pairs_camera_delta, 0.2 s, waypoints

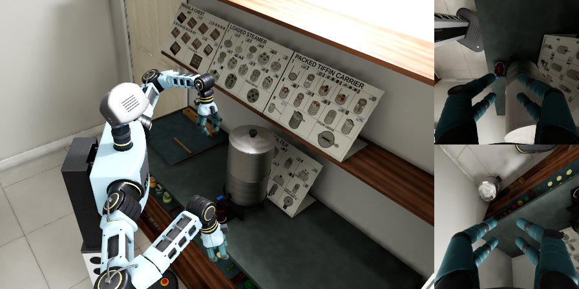R 9 353 1140, 25 75 62, -7 -62 78, 30, tips 19 -23 131, 19 23 131, -19 23 131, -19 -23 131. L -34 -67 1552, 9 88 46, 79 -35 50, 35, tips 19 25 131, 19 -26 131, -19 -26 131, -19 26 131. Base. Camera 1317, 5 -78 -62

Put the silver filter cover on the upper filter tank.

R: position x=+0 y=+0 z=+0 grip=-1 thumb thumb_x=-1 thumb_y=-1 thumb_z=+0 index index_x=+0 index_y=+1 index_z=+0 middle middle_x=+0 middle_y=+0 middle_z=+0 ring ring_x=+0 ring_y=+0 ring_z=+0 | L: position x=-3 y=+13 z=+32 rotation rx=+0.2 ry=-19.2 rz=-16.8 grip=+1 thumb thumb_x=+0 thumb_y=+0 thumb_z=+0 index index_x=+0 index_y=+0 index_z=+0 middle middle_x=+0 middle_y=+0 middle_z=+0 ring ring_x=+0 ring_y=+0 ring_z=+0 | base forward=+0 left=+0 turn_left=+0.0
